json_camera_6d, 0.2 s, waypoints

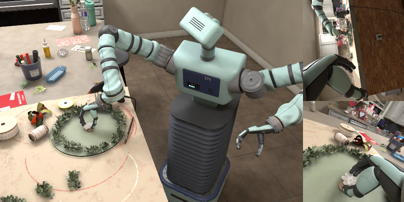R -270 101 1197, -16 94 31, -91 -26 32, 34, tips 13 15 104, 18 60 105, 3 63 105. L 355 180 1034, -37 92 -15, 92 35 -15, 56, tips 12 -5 105, 18 -73 105, 4 -73 105. Camera 823, 1 -80 -60
{"right": {"position": [-0.270, 0.101, 1.197], "rotation": [-0.379, 0.234, -0.895, -0.911, -0.262, 0.317], "gripper": 0.034, "thumb": [0.013, 0.015, 0.104], "index": [0.018, 0.060, 0.105], "middle": [0.003, 0.063, 0.105]}, "left": {"position": [0.355, 0.180, 1.034], "rotation": [0.087, 0.197, 0.977, 0.923, 0.352, -0.153], "gripper": 0.056, "thumb": [0.012, -0.005, 0.105], "index": [0.018, -0.073, 0.105], "middle": [0.004, -0.073, 0.105]}}

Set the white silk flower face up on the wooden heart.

{"right": {"position": [-0.271, 0.100, 1.197], "rotation": [-0.379, 0.234, -0.895, -0.911, -0.262, 0.317], "gripper": 0.034, "thumb": [0.013, 0.014, 0.104], "index": [0.018, 0.061, 0.105], "middle": [0.003, 0.064, 0.105]}, "left": {"position": [0.356, 0.180, 1.034], "rotation": [0.091, 0.205, 0.975, 0.923, 0.351, -0.160], "gripper": 0.057, "thumb": [0.012, -0.005, 0.105], "index": [0.018, -0.073, 0.105], "middle": [0.004, -0.074, 0.105]}}
